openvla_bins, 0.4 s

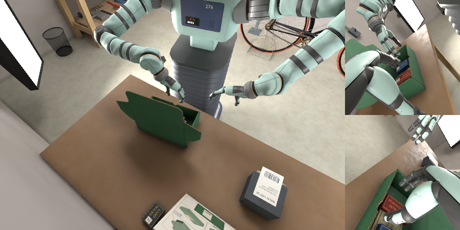R 12 -83 812, 5 57 82, 84 41 -35, 56, tips 13 5 105, 18 74 105, 3 74 105. L 215 -60 759, -18 47 86, 96 29 5, 81, tips 13 17 100, 18 -95 102, 4 -96 102. Base. Camera 761, -5 -56 -83

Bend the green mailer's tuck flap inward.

126 132 128 129 128 128 177 128 128 128 128 128 128 128 128 128 126 132 127 129 128 128 255 128 128 128 128 128 128 128 128 128 117 132 123
